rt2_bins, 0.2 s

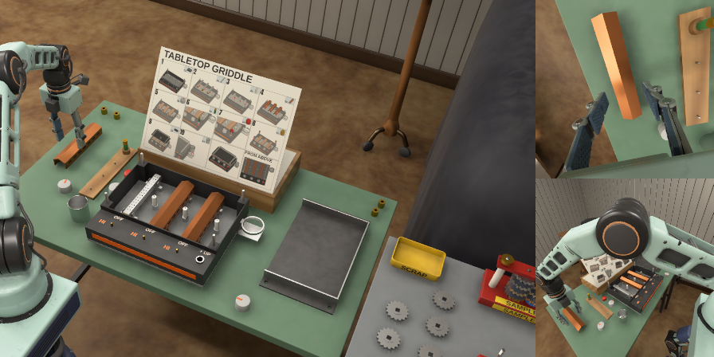R 598 276 67, 0 0 -100, -3 -100 0, 62. Base. Camera -466 -659 1241, 69 20 -70, 35 -93 8

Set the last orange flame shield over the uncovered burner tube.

0 128 128 112 128 128 128 140 128 128 128
